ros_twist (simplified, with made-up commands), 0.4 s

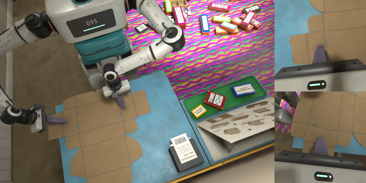R 396 -323 26, 0 47 -88, 100 0 -1, 0. L 419 8 21, 26 0 -97, 0 -100 0, 0. Base. Camera 811 48 917, -45 6 -89, 30 95 -9

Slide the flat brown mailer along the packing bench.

right_twist: {linear: {x: 0.000, y: -0.001, z: -0.023}, angular: {x: 0.00, y: 0.00, z: 0.00}}
right_gripper: {position: 0.000}
left_twist: {linear: {x: 0.000, y: 0.000, z: -0.017}, angular: {x: 0.00, y: 0.00, z: 0.00}}
left_gripper: {position: 0.000}
cmd_vel: {linear: {x: 0.000, y: 0.000}, angular: {z: 0.000}}
